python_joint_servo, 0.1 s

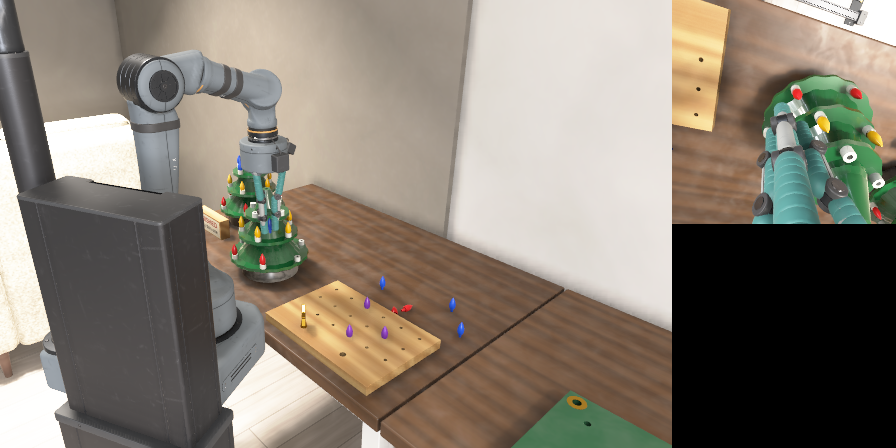R joints -51 75 -7 116 -25 84 100, 372 23 170, 0 -1 -100, -52 85 -1, 17. Torso joints 662. Base. Camera -592 -502 664, 85 32 -41, 36 -93 1
arm.servo_j([-0.882, 1.306, -0.119, 2.024, -0.429, 1.458, 1.752])
arm.gripper.move(0.017)
torso.move(0.662)
base.move(0.000, 0.000, 0.000)

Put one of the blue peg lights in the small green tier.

arm.servo_j([-0.905, 1.187, -0.076, 1.843, -0.498, 1.650, 1.815])
arm.gripper.move(0.013)
